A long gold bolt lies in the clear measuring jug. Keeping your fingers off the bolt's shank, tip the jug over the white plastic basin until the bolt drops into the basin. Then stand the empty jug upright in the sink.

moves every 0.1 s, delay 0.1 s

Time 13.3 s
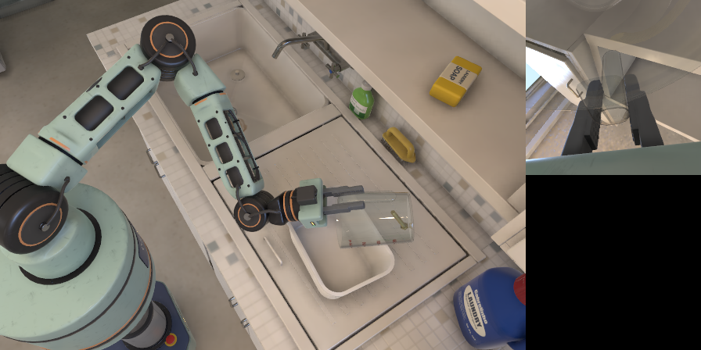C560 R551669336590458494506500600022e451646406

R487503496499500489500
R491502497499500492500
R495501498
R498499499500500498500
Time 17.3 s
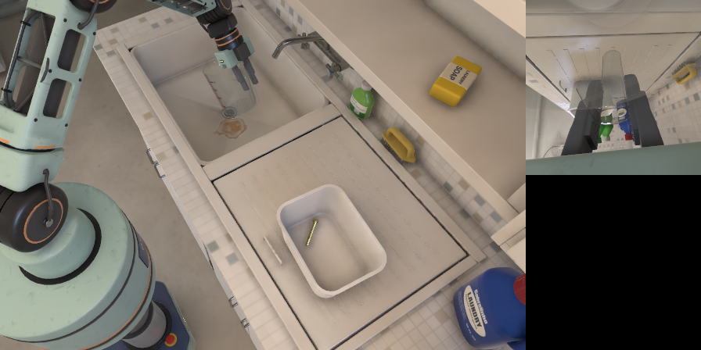C560 R492708435539583461571500571022e428599397

R482560520513505511500e545530494
R485562515513504510500e540532495
R488564509512503510500e537534496
R489564505510503509500e532536498
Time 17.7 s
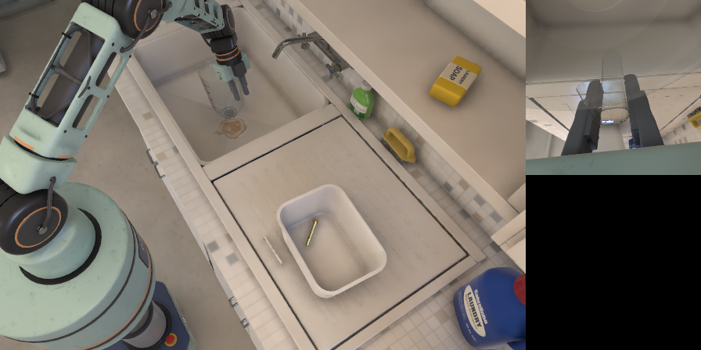C560 R484730444524593473575500566022e443610396

R492565502509502508500e527538501
R493564501508502506500e522540503
R495561500507501505500e517540505
R496556498505501503500e513538505
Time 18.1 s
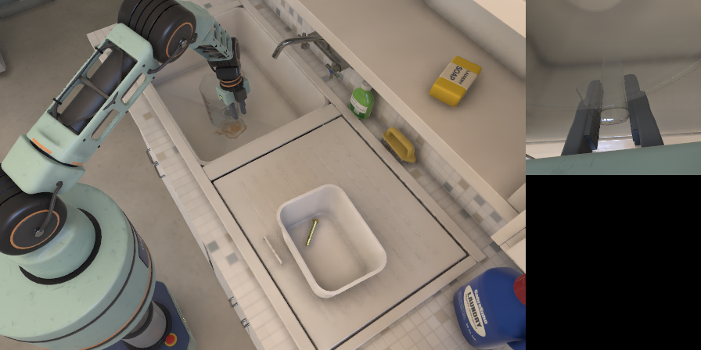C560 R481754446513598484577500564022e453624397

R498544498503500502500e509533505
R499529499502500501500e505523504
R500514499e502511502
R499505499e501503500
